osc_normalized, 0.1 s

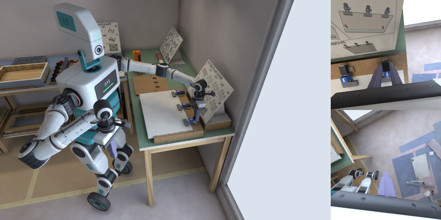R 379 -340 279, 0 0 -100, 0 -100 0, 0. L 620 261 79, 0 0 -100, 55 -84 0, 24. Base. Camera 797 -808 1028, -27 72 -64, 93 36 1

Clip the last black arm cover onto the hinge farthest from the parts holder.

[0.000, 0.000, 0.000, 0.000, 0.000, 0.000, 1.00, 0.000, 0.000, -0.030, 0.000, 0.000, 0.000, 1.00, 0.000, 0.000, 0.000]
